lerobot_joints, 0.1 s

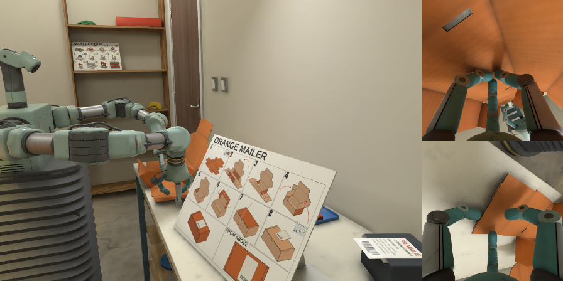R joints 96 47 -102 86 -96 85 101, 548 -244 17, 1 31 -95, 0 95 31, 46, tips 0 -31 133, 27 15 133, -27 15 132. L joints 95 26 -103 90 -96 60 46, 561 14 17, 13 -45 -88, 99 6 11, 7, tips 0 13 146, 7 -5 144, -11 -6 146. Torso joints 251. Base. Camera 408 -1239 451, 26 94 -23, 96 -27 -2
{"right_j1.pos": 95.8, "right_j2.pos": 47.0, "right_j3.pos": -102.1, "right_j4.pos": 85.9, "right_j5.pos": -95.5, "right_j6.pos": 84.7, "right_j7.pos": 100.7, "right_grip.pos": 33, "right_thumb_x.pos": 0.0, "right_thumb_y.pos": -31.0, "right_thumb_z.pos": 133.1, "right_index_x.pos": 27.1, "right_index_y.pos": 15.2, "right_index_z.pos": 132.6, "right_middle_x.pos": -27.1, "right_middle_y.pos": 15.5, "right_middle_z.pos": 132.2, "left_j1.pos": 94.8, "left_j2.pos": 26.0, "left_j3.pos": -103.2, "left_j4.pos": 90.2, "left_j5.pos": -95.6, "left_j6.pos": 60.4, "left_j7.pos": 46.0, "left_grip.pos": 5, "left_thumb_x.pos": 0.0, "left_thumb_y.pos": 12.9, "left_thumb_z.pos": 146.5, "left_index_x.pos": 7.4, "left_index_y.pos": -4.5, "left_index_z.pos": 143.6, "left_middle_x.pos": -10.6, "left_middle_y.pos": -6.1, "left_middle_z.pos": 146.3, "t1.pos": 251.3, "forward.pos": 0.0, "left.pos": 0.0, "turn_left.pos": 0.0}

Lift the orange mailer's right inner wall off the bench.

{"right_j1.pos": 96.1, "right_j2.pos": 45.9, "right_j3.pos": -103.5, "right_j4.pos": 86.1, "right_j5.pos": -97.8, "right_j6.pos": 84.9, "right_j7.pos": 102.2, "right_grip.pos": 33, "right_thumb_x.pos": 0.0, "right_thumb_y.pos": -30.5, "right_thumb_z.pos": 133.2, "right_index_x.pos": 27.4, "right_index_y.pos": 15.3, "right_index_z.pos": 132.8, "right_middle_x.pos": -27.4, "right_middle_y.pos": 15.5, "right_middle_z.pos": 132.3, "left_j1.pos": 93.1, "left_j2.pos": 25.7, "left_j3.pos": -103.7, "left_j4.pos": 89.6, "left_j5.pos": -95.8, "left_j6.pos": 59.5, "left_j7.pos": 45.8, "left_grip.pos": 25, "left_thumb_x.pos": 0.0, "left_thumb_y.pos": 12.5, "left_thumb_z.pos": 147.0, "left_index_x.pos": 45.6, "left_index_y.pos": -23.3, "left_index_z.pos": 153.6, "left_middle_x.pos": -10.8, "left_middle_y.pos": -6.4, "left_middle_z.pos": 146.4, "t1.pos": 250.7, "forward.pos": 0.0, "left.pos": 0.0, "turn_left.pos": 0.0}
